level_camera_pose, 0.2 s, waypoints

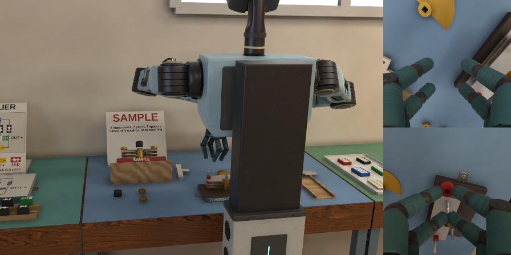R 238 535 1564, -8 100 -3, 44 1 -90, 10, tips 18 -13 130, 19 14 130, -19 7 128, -19 -6 128. L 98 560 1626, -7 100 -7, 64 -1 -77, 32, tips 19 24 131, 19 -24 131, -19 -23 131, -19 23 131. Base. Camera 666, 0 26 96, 100 -2 0
R559634641492600497544501410010t500500500i500500500m500500500r500500500 L524640656493600493564499423032t500500500i500500500m500500500r500500500 B500500500

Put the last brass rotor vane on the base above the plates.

R550634634492600496544500410000t500507498i500488496m500493497r500506497 L526647667492600498515500401032i500499500
